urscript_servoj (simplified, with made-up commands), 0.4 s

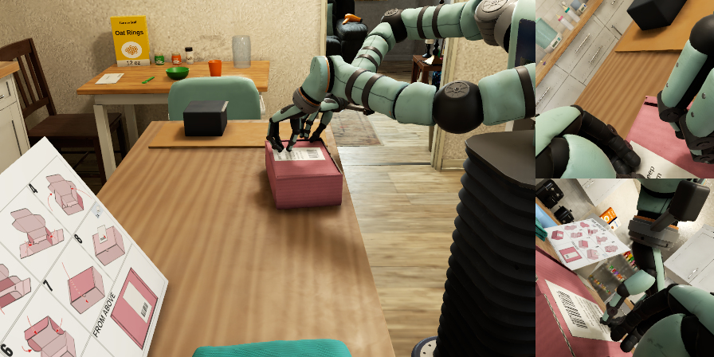R joints 59 71 -77 111 144 21 -74, 538 -166 949, 47 35 -81, 64 49 59, 16, tips 13 25 104, 18 54 105, 3 54 105. L joints 78 3 -50 51 58 -76 55, 603 -118 945, 0 0 -100, -91 42 0, 6, tips 12 -31 104, 17 -49 105, 3 -49 105. Torso joints 272. Base. Camera 747 934 1363, -9 -90 -42, -99 11 -2
right: servoj([1.0290, 1.2404, -1.3471, 1.9305, 2.5057, 0.3621, -1.2883])
right: rq_move(206)
right: set_thumb([0.013, 0.025, 0.104])
right: set_index([0.018, 0.054, 0.105])
right: set_middle([0.003, 0.054, 0.105])
left: servoj([1.3623, 0.0454, -0.8665, 0.8846, 1.0195, -1.3280, 0.9611])
left: rq_move(236)
left: set_thumb([0.012, -0.031, 0.104])
left: set_index([0.017, -0.049, 0.105])
left: set_middle([0.003, -0.049, 0.105])
set_torso([0.272])
set_base([0.000, 0.000, 0.0000])

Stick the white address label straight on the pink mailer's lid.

right: servoj([1.0194, 1.2354, -1.3412, 1.9244, 2.4980, 0.3582, -1.2840])
right: rq_move(172)
right: set_thumb([0.012, 0.015, 0.106])
right: set_middle([0.003, 0.054, 0.106])
left: servoj([1.2779, 0.0977, -0.9181, 1.1583, 1.0099, -1.4823, 1.1686])
left: rq_move(230)
left: set_thumb([0.012, -0.030, 0.105])
left: set_index([0.018, -0.052, 0.106])
left: set_middle([0.004, -0.051, 0.106])
set_base([0.000, 0.000, -0.0004])
